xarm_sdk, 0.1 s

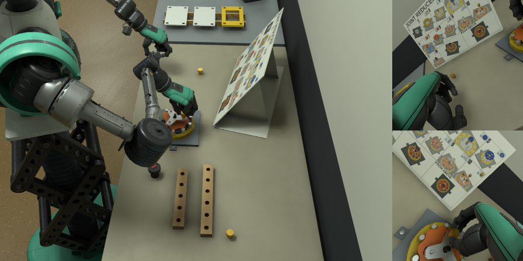R 410 -43 81, 3 0 -100, 93 -35 3, 13, tips 15 31 124, 24 59 125, 6 59 125, -10 43 56, -22 42 51. L 396 258 100, 1 0 -100, -94 34 -1, 11, tips 17 -28 106, 17 -66 108, 6 -44 74, -10 -40 66, -21 -39 59. Base. Camera 141 -1041 1051, 21 67 -72, 95 -30 0
right.set_servo_cartesian([409.9, -43.3, 80.9, 178.3, -0.4, 69.3])
right.set_gripper_position(116)
right.move_thumb(14.9, 30.9, 124.0)
right.move_index(23.7, 58.6, 125.1)
right.move_middle(6.3, 59.3, 125.1)
right.move_ring(-9.8, 42.5, 55.9)
right.move_little(-21.7, 41.5, 51.0)
left.set_servo_cartesian([395.7, 258.3, 99.6, -179.6, -0.1, -109.7])
left.set_gripper_position(98)
left.move_thumb(17.1, -28.4, 106.1)
left.move_index(17.5, -65.5, 107.7)
left.move_middle(6.1, -43.5, 74.1)
left.move_ring(-9.9, -40.3, 65.8)
left.move_little(-20.9, -39.5, 59.2)
base.move(0.0, 0.0, 0.0)

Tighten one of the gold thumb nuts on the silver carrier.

right.set_servo_cartesian([410.2, -43.5, 81.2, 178.3, 0.4, 60.5])
right.set_gripper_position(0)
right.move_thumb(15.0, 31.8, 123.5)
right.move_index(23.6, 58.1, 124.5)
right.move_middle(6.2, 59.3, 124.5)
right.move_ring(-9.9, 43.0, 55.3)
right.move_little(-21.3, 41.4, 51.2)
left.set_servo_cartesian([395.9, 258.0, 99.6, -179.6, -0.1, -109.7])
left.move_thumb(18.0, -28.3, 106.3)
left.move_index(17.5, -65.8, 107.5)
left.move_middle(6.1, -43.7, 73.6)
left.move_ring(-9.9, -40.3, 65.6)
left.move_little(-21.1, -39.1, 59.2)
